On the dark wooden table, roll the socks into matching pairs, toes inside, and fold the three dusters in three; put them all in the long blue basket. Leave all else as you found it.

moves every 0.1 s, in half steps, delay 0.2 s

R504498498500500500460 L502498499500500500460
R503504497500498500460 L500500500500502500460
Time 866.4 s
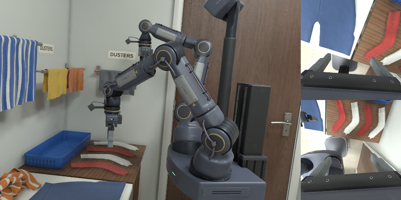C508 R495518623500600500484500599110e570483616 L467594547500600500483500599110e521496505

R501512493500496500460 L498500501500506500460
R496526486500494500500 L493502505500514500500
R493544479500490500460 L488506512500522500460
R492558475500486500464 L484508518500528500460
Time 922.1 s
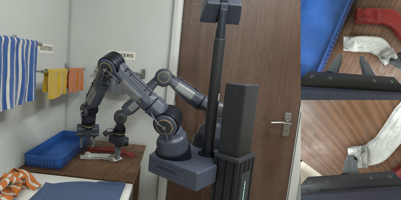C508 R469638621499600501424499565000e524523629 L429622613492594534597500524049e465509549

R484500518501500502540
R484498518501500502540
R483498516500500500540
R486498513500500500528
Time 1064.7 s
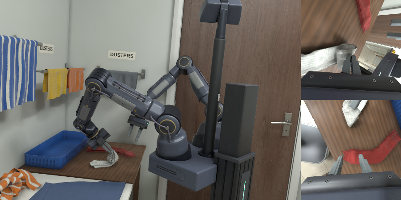C508 R486616643473595482411483542044e556504663 L462626609564572529565430530003e453528545

L480514489497486503500
L479516487498486505500
L481518486498488505500
L484516487498488505500
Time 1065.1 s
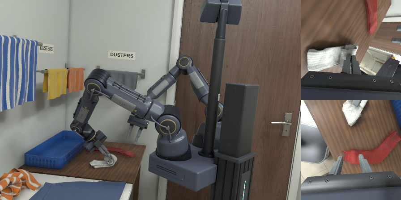C508 R486616643473595482411483542044e556504663 L458629607559573533564432536003e453528543

L488512492497492503500
L492508492499494503500
L496504495
hold
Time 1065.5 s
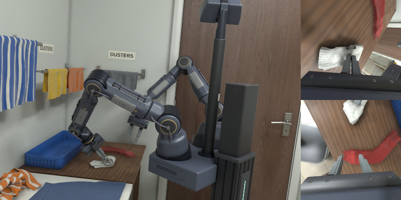C508 R486616643473595482411483542044e556504663 L455632605555575536563434542003e452529541

hold
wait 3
L504498500
hold
hold
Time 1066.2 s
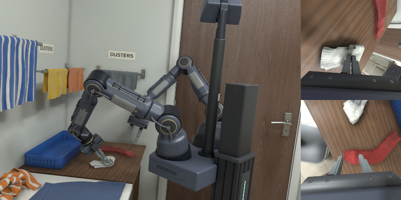C508 R486616643473595482411483542044e556504663 L454633604554576537563434542003e452529540

L503498501
hold
L502500499499500503529
L497502497493500509500
L492504492486498519500
L488506492481498526500
L487504490479500528500
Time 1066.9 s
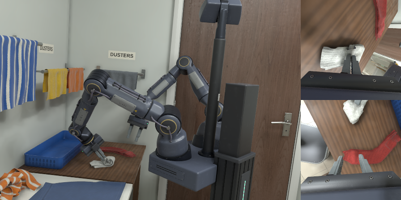C508 R486616643474595482411483542044e556504663 L454633604553577536564437543007e453528541

L490500491479502528500
L492494492479500528500
L496482495480500530500
L500472500481500528500
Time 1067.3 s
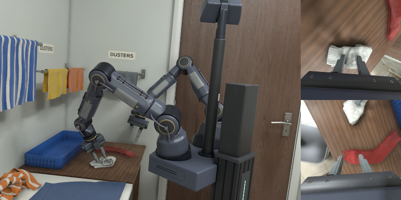C508 R486616643474595482411483542044e556504663 L451634602537590524574456550032e457520547

L511462506483500527500
L520460511484502524500
L523470514488506518500
L521488513494512511500
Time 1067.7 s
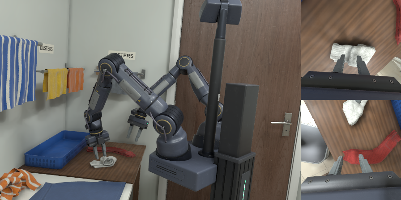C508 R486616643474595482411483542044e556504663 L451629602516598511581481555032e469506558

L525498513495518509500
L531498517495524509500
L535496522495526509500
L535498520496526510500
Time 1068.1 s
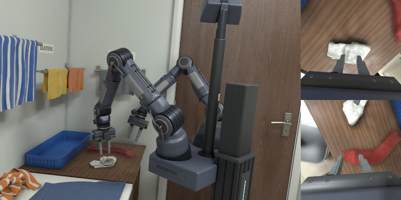C508 R486616643474595482411483542044e556504663 L455626605508599505586490550032e472503562

L535498520496526510500
L533500521496526510500
L531508517495524513500
L528516514496524515500
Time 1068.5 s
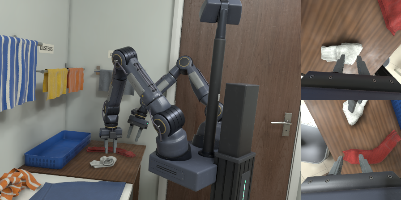C508 R486616643473595482411483542044e556504663 L463626610501600501595499531032e478501570

L522518510497520514500
L515514504498512512500
L510506502499506507500
hold
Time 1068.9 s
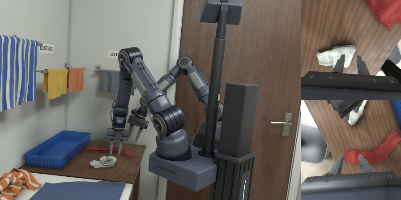C508 R487616643473595482411483542044e556504663 L467629612492600499598508516032e483501580

hold
hold
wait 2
L499500498
hold
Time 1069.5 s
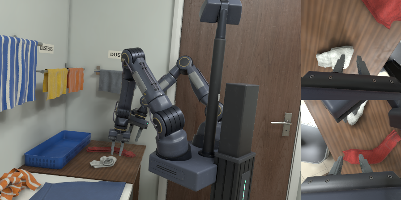C508 R487616643473595482411483542044e556504663 L468630613490599498598511514032e484501581

hold
hold
L500502500501498502510
L500506500
L497510499500496504500
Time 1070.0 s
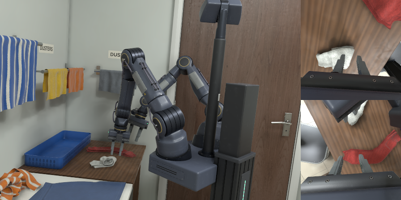C508 R487616643473595482411483542044e556504663 L468630612489599498598511514032e484501581

L496512500500494504500
L497516499500494504500
L500520500500496504500
L502524499
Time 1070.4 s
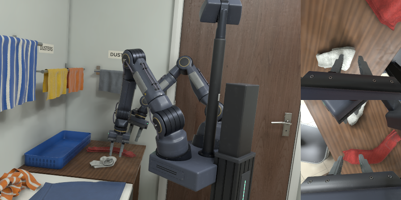C508 R487616643473595482411483542044e556504663 L467632613487599498598513517042e485502584

L502524499499500503500
L501522497
L502516499
hold
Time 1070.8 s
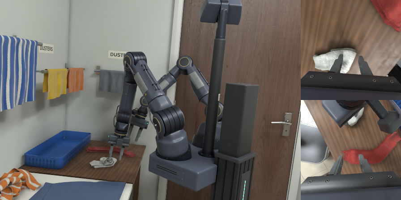C508 R487616643473595482411483542044e556504663 L467637613485599497597515519042e487505590

hold
hold
hold
L502502499
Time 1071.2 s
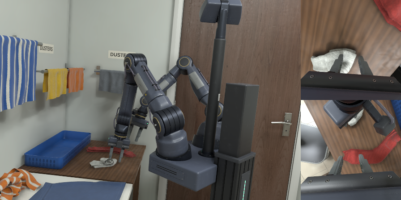C508 R487616643473595482411483542044e556504663 L467639613485599497597516519042e487506592

L502504499
hold
hold
L500502500
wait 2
L502502499
